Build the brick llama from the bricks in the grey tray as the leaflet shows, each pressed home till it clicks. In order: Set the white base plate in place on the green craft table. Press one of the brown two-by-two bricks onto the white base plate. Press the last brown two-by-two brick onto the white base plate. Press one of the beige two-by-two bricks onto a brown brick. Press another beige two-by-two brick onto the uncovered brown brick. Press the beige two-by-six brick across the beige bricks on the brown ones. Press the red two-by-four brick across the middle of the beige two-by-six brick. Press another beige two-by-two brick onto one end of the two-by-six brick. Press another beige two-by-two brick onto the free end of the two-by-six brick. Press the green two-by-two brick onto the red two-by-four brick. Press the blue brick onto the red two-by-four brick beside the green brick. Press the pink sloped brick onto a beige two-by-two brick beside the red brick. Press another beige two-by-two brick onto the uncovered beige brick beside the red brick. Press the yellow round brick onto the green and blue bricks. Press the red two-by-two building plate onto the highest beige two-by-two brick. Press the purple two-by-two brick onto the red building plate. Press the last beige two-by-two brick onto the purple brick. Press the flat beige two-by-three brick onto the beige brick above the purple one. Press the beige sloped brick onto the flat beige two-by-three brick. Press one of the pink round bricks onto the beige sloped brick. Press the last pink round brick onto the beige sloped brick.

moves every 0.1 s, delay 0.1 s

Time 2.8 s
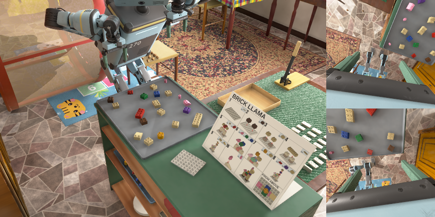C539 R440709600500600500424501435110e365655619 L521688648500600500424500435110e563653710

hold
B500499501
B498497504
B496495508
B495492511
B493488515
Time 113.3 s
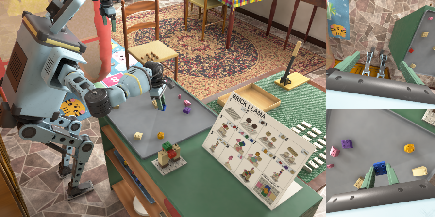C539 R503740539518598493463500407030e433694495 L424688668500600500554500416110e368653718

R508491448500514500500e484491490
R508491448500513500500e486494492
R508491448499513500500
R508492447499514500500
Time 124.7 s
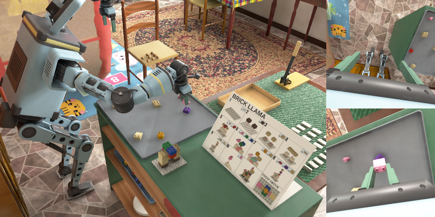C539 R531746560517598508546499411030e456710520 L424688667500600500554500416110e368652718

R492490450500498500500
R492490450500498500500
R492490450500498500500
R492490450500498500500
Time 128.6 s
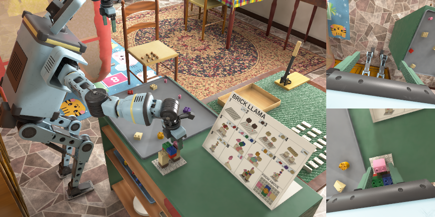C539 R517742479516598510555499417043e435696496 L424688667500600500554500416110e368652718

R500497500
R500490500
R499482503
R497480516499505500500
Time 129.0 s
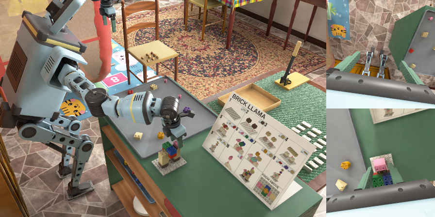C539 R517739480516598510555500417043e436696497 L424688667500600500554500416110e368652718

R494484531499510501500e486491490
R490494541499513502500e485491490
R489502547500514502500e487491492
R488507550500514502500e492493495
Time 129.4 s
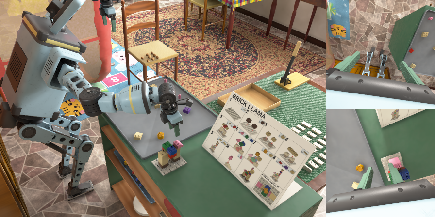C539 R514735497515599506540499408043e429691493 L424688668500600500554500416110e368653718

R488507550500515502500e498500498
R489507550500515502500e502502501
R490507550500514502500
R489508550500514502500
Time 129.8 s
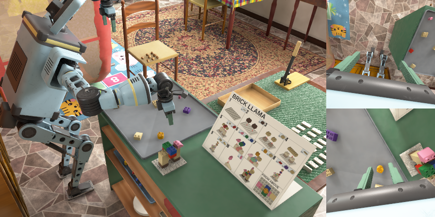C539 R510737516514599502521499402043e429691492 L424688667500600500554500416110e368652718

R489506550500515502500
R489507549500515502500
R489507549501514502500
R489507550501514502500
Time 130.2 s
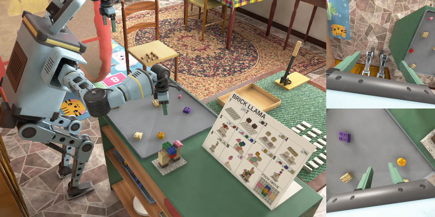C539 R505741541511599499497499400043e436697497 L424688668500600500554500416110e368653718

R489507550500515502500
R490507550501515502500
R490507549501515502500e524518526
R489507550501515502500e523517528
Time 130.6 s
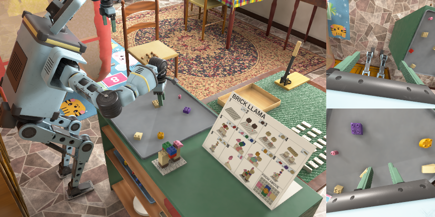C539 R501743561508600498477499403043e444704504 L424688668500600500554500416110e368653718

R489506550501514502500e523517532
R489507550501514502500
R489508550501515502500e520513535
R489507551501515502500e519505535
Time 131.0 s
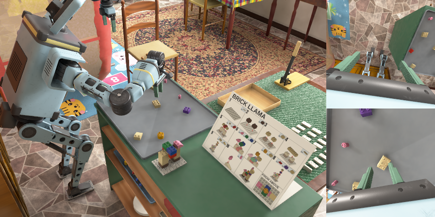C539 R496747586504600497454499411043e457713522 L424688668500600500554500416110e368652718

R489506550502514502500e517500534
R489507550502514502500e515501536
R489507550501514501500e514499537
R490508546501513501500e511500535
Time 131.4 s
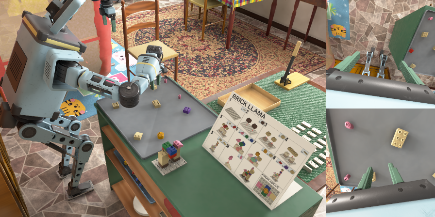C539 R491750608501600498436499423043e464713539 L424688667500600500554500416110e368653718

R492509540502512501500e507504530
R495511528502508501500
R497512515501505501500
R498507506
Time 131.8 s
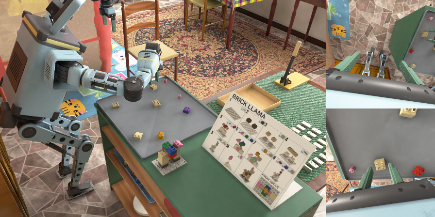C539 R489754620500600499427499432043e466714548 L424688668500600500554500416110e368652718

hold
R500500500
hold
R500501500
R500507500
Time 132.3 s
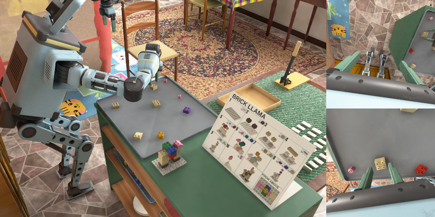C539 R488755621500600500426500433043e466715549 L424688668500600500554500416110e368652718

R500513500500500499500
R500515499
R500514499
R500510500
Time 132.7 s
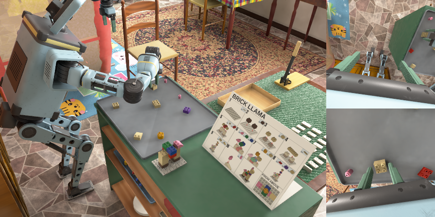C539 R488760621500600500426500433043e466717548 L424688668500600500554500416110e368652718

R500506500
hold
hold
R500500500500500500460
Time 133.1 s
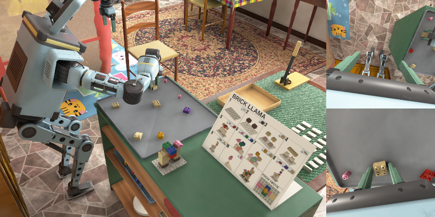C539 R488762621501600500426500433043e465718548 L424688668500600500554500416110e368652718

R500500500500500500460
R500500500500500500460
hold
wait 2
R500489500
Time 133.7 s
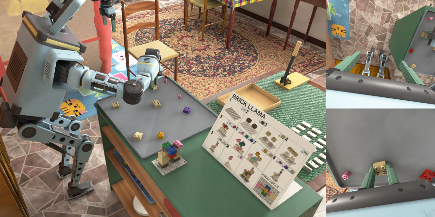C539 R488762621501600500426500433030e465718548 L424688668500600500554500416110e368652718

R500478497500501500500
R502473483500506500500
R504475466500512500500
R505482453500516500500e491487459
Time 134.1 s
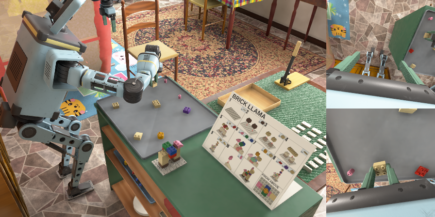C539 R489755618501600500424500435030e466716546 L424688668500600500554500416110e368652718

R504489447499517501500
R505492446500517501500
R505492446500518500500
R505492445499518500500
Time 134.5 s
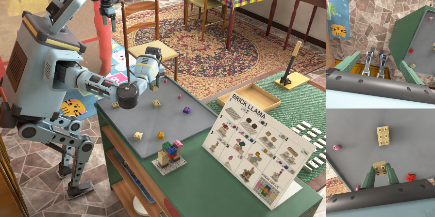C539 R491749596500600500410500456030e460711527 L424688668500600500554500416110e368653718

R505493446499517500500
R506493446500517500500
R506492446500518500500
R505492445500518500500
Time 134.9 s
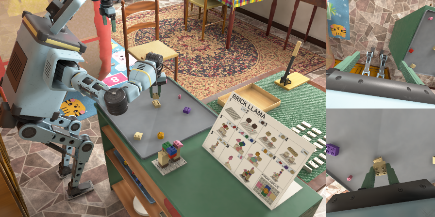C539 R493745569500600499401500486030e446703506 L424688668500600500554500416110e368653718

R505493446500517500500
R505493446499517500500
R506492446499518500500
R506492446500518500500
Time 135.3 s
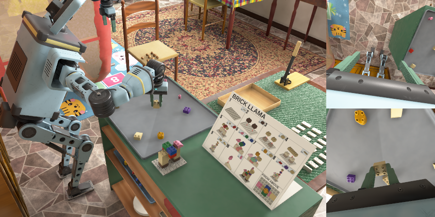C539 R495742547500600499400500509030e437697498 L424688668500600500554500416110e368653718

R505492446500517500500e477490485
R505492445500517500500
R505493445500518500500
R505493446499518500500
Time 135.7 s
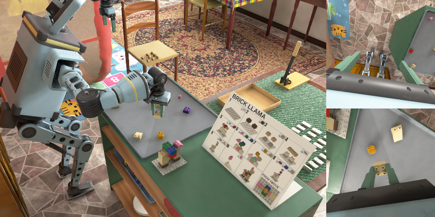C539 R497738520500600500408500539030e425691491 L424688668500600500554500416110e368653718

R506493446499517499500
R506493446499517499500
R505493446500517500500
R506494446500518500500
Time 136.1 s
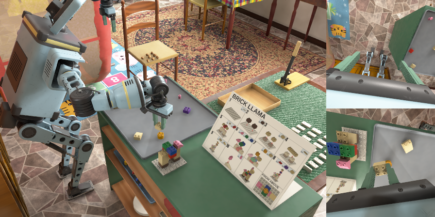C539 R499735499500600499420501559030e423689489 L424688668500600500554500416110e368653718

R506495446499518500500
R505501451499516500500
R505508459499514500500
R504515475499508500500
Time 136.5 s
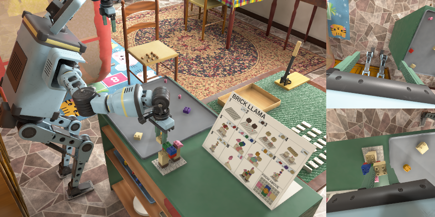C539 R500734476500600499438500578030e426690491 L424688668500600500554500416110e368653718

R502517490
R501511498500500500500
hold
R501501501
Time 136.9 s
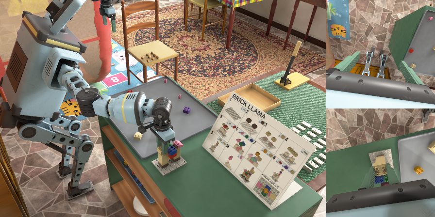C539 R501739469499600499444501583030e428692492 L424688668500600500554500416110e368653718

hold
hold
hold
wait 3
R502503502500501499500
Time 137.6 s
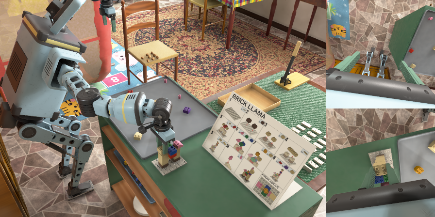C539 R501739469499600499444501583030e428692492 L424688668500600500554500416110e368653718

R503505503
R502505502
R501504501
R501503500
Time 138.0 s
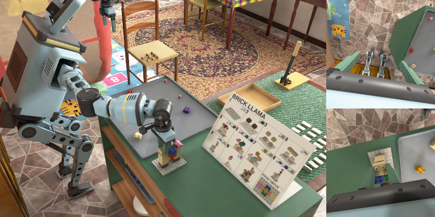C539 R502741470500600499445501583030e428692492 L424688668500600500554500416110e368653718

R500504500
R500510500
R500516500
R500514500
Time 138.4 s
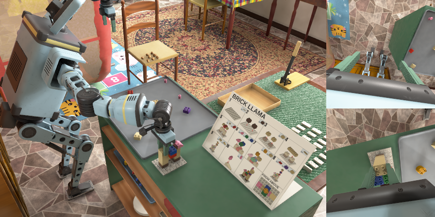C539 R502743470501600499445502583030e428692492 L424688668500600500554500416110e368653718

hold
hold
hold
R500507500
R500501500500500501513
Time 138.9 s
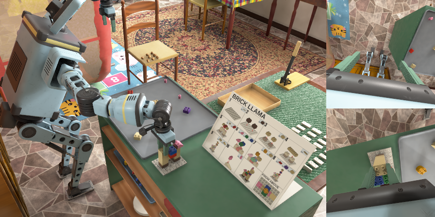C539 R502743470501600498445502583030e428692492 L424688668500600500554500416110e368653718

R500500500
hold
hold
R500498500
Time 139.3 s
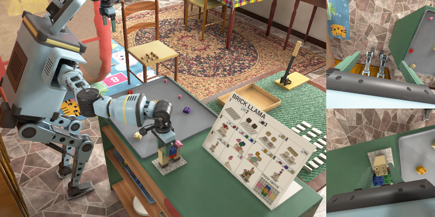C539 R502743470501600498445502583043e428692492 L424688668500600500554500416110e368653718

R500494500
R500489500
R500487500
R500489500
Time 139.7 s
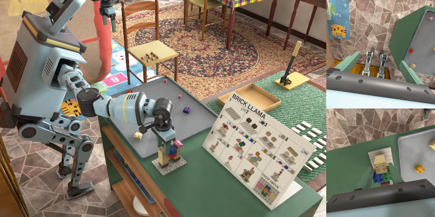C539 R502739470500600499445501583043e428692492 L424688668500600500554500416110e368653718

R500494500
hold
hold
R500499499
R500495499e500497500 L500495500e505505502
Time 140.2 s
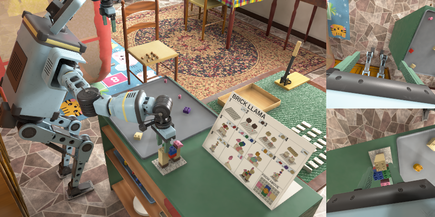C539 R502737470500600499445501583043e429692492 L424688668500600500554500416110e368653718

R500488500e500489500 L499487499e510507503
R500481501e499481500 L499480499e511503501
R500476501e500478500 L500475500501500499500e510498498
R500475500500500499500e500479500 L500476500e508494497
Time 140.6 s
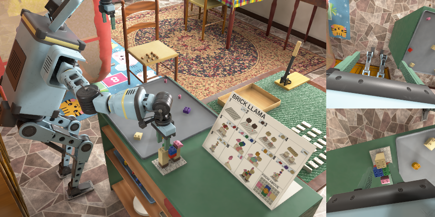C539 R502732470501600499445501583043e429687492 L424683667500600500554500416110e371654718

R500480499e500481500 L500481499e505492498
R500483500e500482500 L500483500e503491498
R500484500e501484500 L500483500e503491498
R500482500e501483500 L499482500e503490497
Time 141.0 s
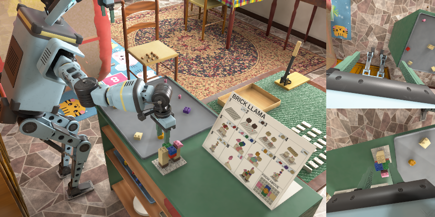C539 R502721470501600499445502583043e428677492 L424672667501600500554500416110e374650717

R500483500e501483500 L500483500e502490497
R500486500e501486500 L500486500e502491497
R500486500e501486500 L501486500e500489498
R500488500500500501500e501485500 L501489500500500501500e499488499
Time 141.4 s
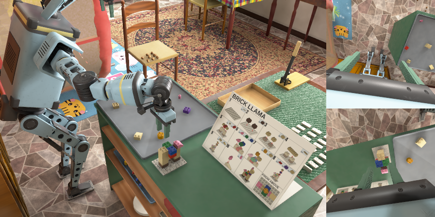C539 R502715470501600499445502583043e428672492 L423666667501600500554500416110e375646716

R500495500e501487500 L501497501499500501500e498492501
hold
L501503501
hold
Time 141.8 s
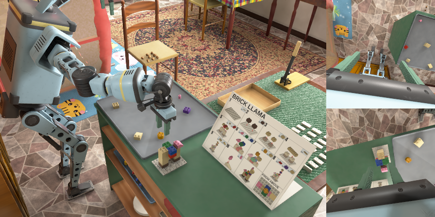C539 R502712470500600499445501583043e429667492 L424664668500600499554499416110e374643716

hold
R499505507500496500500
R499513517500493500500
R498521526500490500500
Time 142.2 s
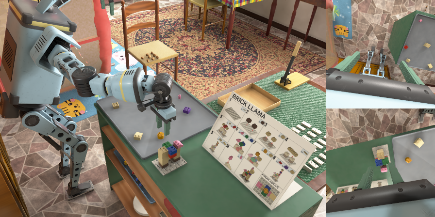C539 R502714472500600498441501581043e427665491 L424663667500600499554499416110e374643716

R497527531500487500500
R496531536501485501500
R497532538501484501500
R497533539500484500500
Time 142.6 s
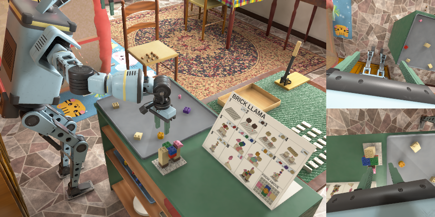C539 R501726486500600499426501568043e425664490 L424663668500600499554499416110e374643716

R497533539500484500500
R496533539501484500500
R497533538501484500500
R498532534501485500500
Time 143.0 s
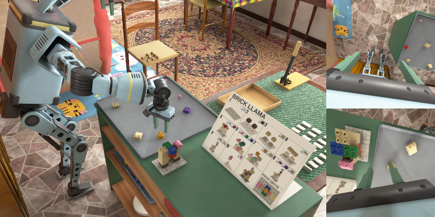C539 R500741503500600499412500548043e427667491 L424663668500600499554499416110e374643716

R498529529500487500500
R498523519500491500500
R499518510500495500500
R500509504
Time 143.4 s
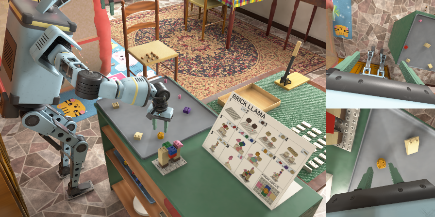C539 R499752514500600499405500533043e430671493 L424663668500600499554499416110e374643716

R500503501
hold
hold
R501506499
R501513499
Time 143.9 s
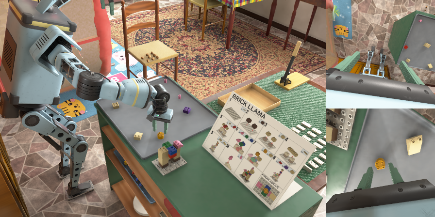C539 R499755515500600499405500531043e430672493 L424663668500600499554499416110e374643716

R501516500501500500500
R501514500
R500510500
R500505500
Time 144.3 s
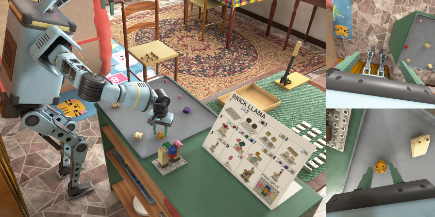C539 R499761514500600500405500531043e432675494 L424663668500600499554499416110e374643716

hold
hold
R500500500500500500460
R500500500500500500460
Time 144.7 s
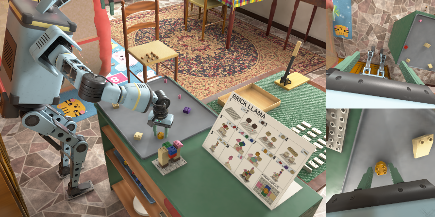C539 R499762514500600500405500531042e432675495 L424663668500600499554499416110e374643716

R500500500500500500464
hold
hold
hold
R500490500
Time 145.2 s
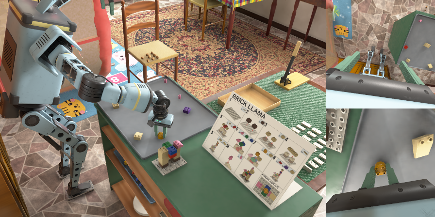C539 R499762514500600500405500531029e432675495 L424663668500600499554499416110e374643716

R500480498500501500500
R502471491500506500500
R504466483500511500500
R507466474500515500500
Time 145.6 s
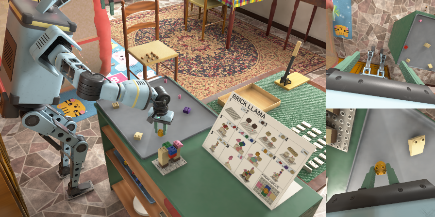C539 R500752512500600500407500537030e429670493 L424663668500600499554499416110e374643716

R509469468500517500500
R509472465500517500500
R509474463500517500500
R510478461500518500500
